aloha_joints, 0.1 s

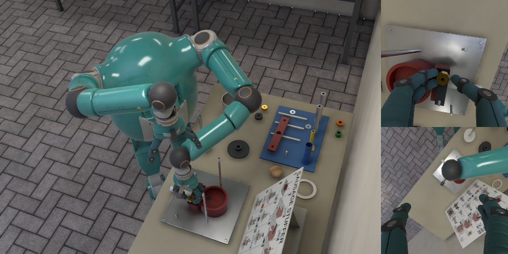R joints 134 40 -83 58 119 -109 -39, 501 -66 451, 0 0 -100, 0 100 0, 126, tips 0 -75 146, 12 74 147, -12 74 147. L joints 103 28 -88 90 -91 77 -47, 452 -33 83, 7 2 -100, -64 -76 -6, 25, tips 0 21 145, 12 -20 147, -12 -20 146. Torso joints 466. Base. Camera 1247 -220 1463, -61 18 -77, 38 92 -10
[1.794, 0.489, -1.530, 1.566, -1.592, 1.338, -0.815, 0.20, 0.000, 0.021, 0.145, 0.012, -0.020, 0.147, -0.012, -0.020, 0.146, 2.343, 0.705, -1.441, 1.018, 2.080, -1.906, -0.681, 1.00, 0.000, -0.075, 0.146, 0.012, 0.074, 0.147, -0.012, 0.074, 0.147, 0.466, 0.000, 0.000, 0.000]

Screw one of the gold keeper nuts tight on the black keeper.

[1.786, 0.486, -1.523, 1.556, -1.597, 1.343, -0.312, 0.20, 0.000, 0.021, 0.145, 0.012, -0.020, 0.146, -0.012, -0.020, 0.146, 2.341, 0.703, -1.442, 1.016, 2.079, -1.906, -0.683, 1.00, 0.000, -0.075, 0.146, 0.012, 0.074, 0.147, -0.012, 0.074, 0.147, 0.466, 0.000, 0.000, 0.000]
